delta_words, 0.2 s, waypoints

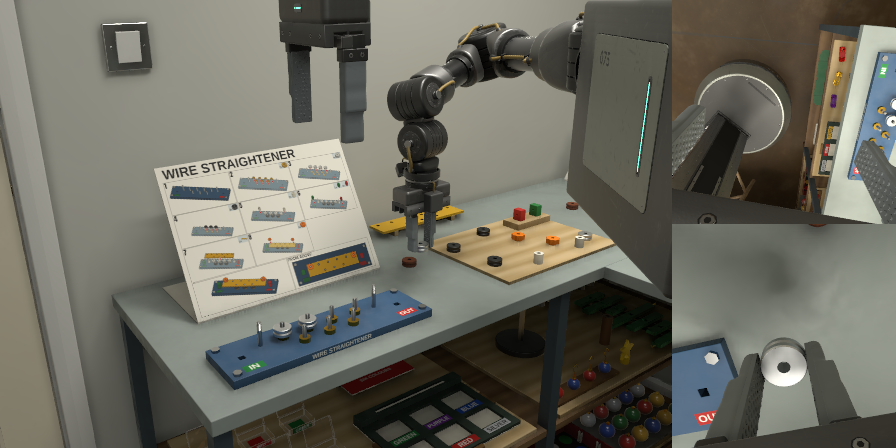R 157 459 1171, 0 100 0, 83 0 56, 31. L -14 112 630, 0 100 0, -43 0 90, 110. Base. Camera 554, -1 33 94, 100 3 0

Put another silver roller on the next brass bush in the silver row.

R left 110 near 101 tipaway 0 close 11 L right 0 tipaway 0 B500500500
